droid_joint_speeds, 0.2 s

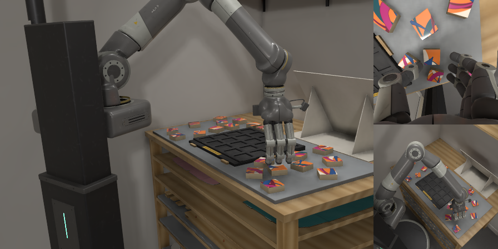R joints 22 45 -49 111 32 53 28, 300 -452 81, -2 -2 -100, -77 -64 3, 61, tips 0 -43 176, 30 41 178, 0 41 178, -30 41 178. Torso joints 827. Base. Camera -777 -997 482, 75 62 -24, 62 -78 -6

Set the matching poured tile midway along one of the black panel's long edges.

[-0.24, -0.18, -0.26, 0.53, 0.20, -0.16, 0.44, 0.59, 0.000, 0.000, 0.000, 0.000, 0.000, 0.000, 0.000, 0.000, 0.000, 0.000, 0.000, 0.000, -0.001, 0.000, 0.000, 0.00]
